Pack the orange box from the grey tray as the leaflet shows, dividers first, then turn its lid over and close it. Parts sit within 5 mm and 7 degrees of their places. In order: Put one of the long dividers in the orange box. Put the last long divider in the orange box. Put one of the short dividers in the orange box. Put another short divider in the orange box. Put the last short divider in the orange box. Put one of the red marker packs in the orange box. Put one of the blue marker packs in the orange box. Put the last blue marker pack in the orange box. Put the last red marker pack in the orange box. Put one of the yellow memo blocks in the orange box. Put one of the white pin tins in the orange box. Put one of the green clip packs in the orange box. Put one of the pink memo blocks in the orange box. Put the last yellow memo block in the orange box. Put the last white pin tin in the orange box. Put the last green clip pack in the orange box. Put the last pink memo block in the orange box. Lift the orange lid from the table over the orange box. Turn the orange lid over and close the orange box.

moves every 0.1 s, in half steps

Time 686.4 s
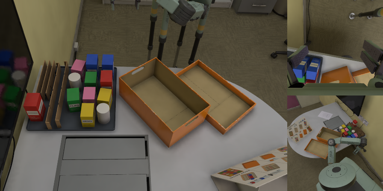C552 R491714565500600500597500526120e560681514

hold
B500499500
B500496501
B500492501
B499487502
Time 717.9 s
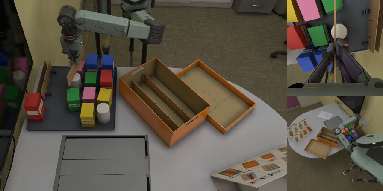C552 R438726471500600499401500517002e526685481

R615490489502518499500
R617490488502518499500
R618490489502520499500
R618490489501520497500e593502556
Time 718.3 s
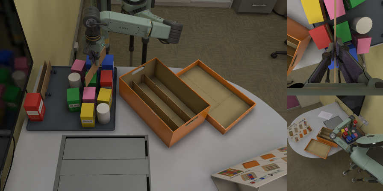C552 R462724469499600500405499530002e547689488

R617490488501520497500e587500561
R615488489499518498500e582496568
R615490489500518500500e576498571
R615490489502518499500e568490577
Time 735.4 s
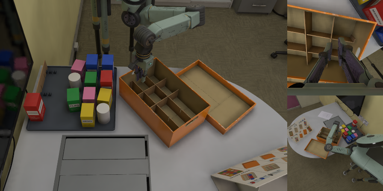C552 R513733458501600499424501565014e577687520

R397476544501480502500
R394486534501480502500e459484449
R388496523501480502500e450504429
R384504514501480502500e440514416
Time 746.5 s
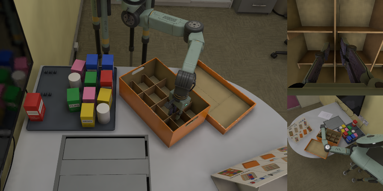C552 R558760425500600500437500577031e579708513

R500500500500500500540
R500500500500500500540
R500500500500500500540
R500500500500500500537
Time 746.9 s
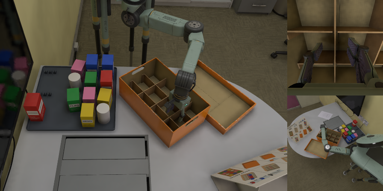C552 R558760425500600500437500577066e579708513

hold
hold
hold
hold
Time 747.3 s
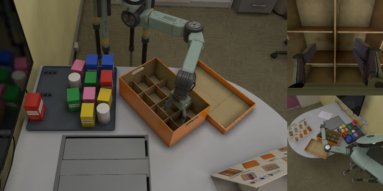C552 R558760425500600500437500577090e579708513

hold
R500488500
R498464501
R489442505500502500500
R473430514500506500500
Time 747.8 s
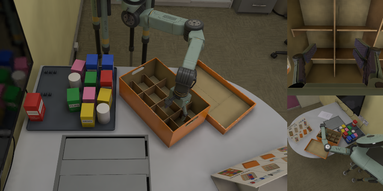C552 R558754425500600500437500578090e578704513

R453430522500510500500
R431444533500514500500
R417458540500518500500
R410470544501520502500
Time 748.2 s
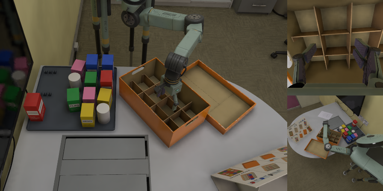C552 R544742432501600499445501583090e578698514

R408474544501520502500
R405476546503520501500
R403476547503520501500
R405476546501520502500
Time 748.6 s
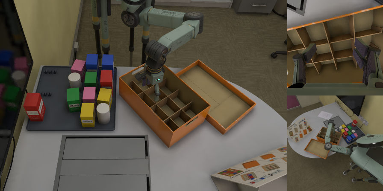C552 R525736441500600500457500590090e576694514

R405476546501520502500
R405474546501520502500
R404474544500520500500
R404476544500520500500
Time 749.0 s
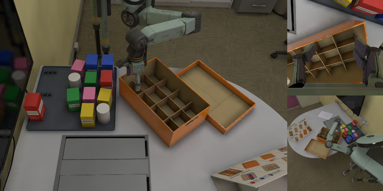C552 R508732450500600499469501595090e571690510

R403476547503520501500
R406476545503520501500
R408476544501520502500
R405476546501520502500
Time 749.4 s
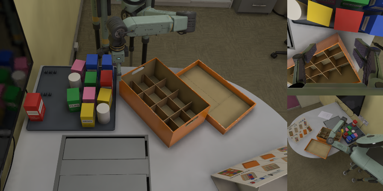C552 R486726460500600500485500599090e563685503

R422490537501516502500
R449516524500510500500
R474526511500506500500
R491516505501502502500
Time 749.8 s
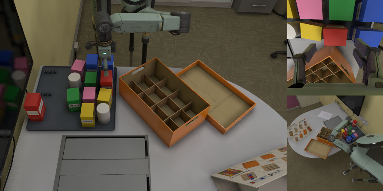C552 R474728466501600500493500600090e556683498

hold
R502500499
hold
hold
